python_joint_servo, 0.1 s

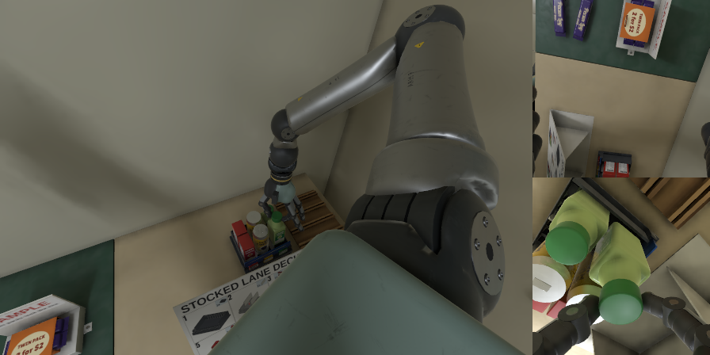R joints -47 116 15 122 -48 8 -70, 359 -364 192, -10 16 -98, -90 -43 2, 28, tips 0 -24 145, 23 79 145, 0 22 146, -23 83 144. L joints 144 29 -134 94 -76 45 -52, 541 241 517, 0 0 -100, 97 -26 0, 126, tips 0 76 145, 23 -74 147, 0 -74 147, -23 -74 147. Torso joints 924. Base. Head -46 47. Camera 111 -58 799, 47 -48 -74, -72 -70 0
right.servo_j([-0.815, 2.030, 0.254, 2.135, -0.845, 0.144, -1.213])
right.gripper.move(0.028)
right.move_thumb(0.000, -0.024, 0.145)
right.move_index(0.023, 0.079, 0.145)
right.move_middle(0.000, 0.022, 0.146)
right.move_ring(-0.023, 0.083, 0.144)
left.servo_j([2.521, 0.500, -2.338, 1.642, -1.322, 0.783, -0.912])
left.gripper.move(0.126)
left.move_thumb(0.000, 0.076, 0.145)
left.move_index(0.023, -0.074, 0.147)
left.move_middle(0.000, -0.074, 0.147)
left.move_ring(-0.023, -0.074, 0.147)
torso.move(0.924)
base.move(0.000, 0.000, 0.000)
head.move(-0.798, 0.827)

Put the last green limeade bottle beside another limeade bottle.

right.servo_j([-0.869, 2.038, 0.260, 2.116, -0.807, 0.124, -1.223])
right.gripper.move(0.013)
right.move_thumb(0.000, -0.009, 0.140)
right.move_middle(0.000, -0.001, 0.137)
right.move_ring(-0.023, 0.089, 0.140)
left.servo_j([2.522, 0.501, -2.337, 1.643, -1.322, 0.783, -0.912])
